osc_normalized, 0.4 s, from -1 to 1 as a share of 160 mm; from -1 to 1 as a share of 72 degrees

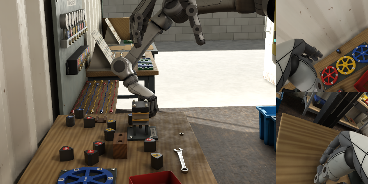R 518 -386 864, 0 0 -100, -85 53 0, 0, tips 18 40 123, 19 62 124, 7 47 72, -11 44 64. L 499 342 1266, 0 0 -100, -100 0 0, 104, tips 9 10 133, 25 -112 135, 6 -113 135, -11 -113 131. Base. Camera 571 1071 1349, -1 -97 -25, -100 2 -2

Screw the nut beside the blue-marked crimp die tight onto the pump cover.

[-0.002, 0.002, 0.072, 0.000, 0.000, 0.000, 1.00, 0.000, 0.000, 0.000, 0.000, 0.000, 0.000, 0.000, 0.000, 0.000, 0.000, 0.000, 0.000, 0.000, 0.000, 0.000, 0.000, 0.000, 0.000, -1.00, 0.000, 0.000, 0.000, 0.000, 0.000, 0.000, 0.000, 0.000, 0.000, 0.000, 0.000, 0.000, 0.000, 0.000, 0.000]
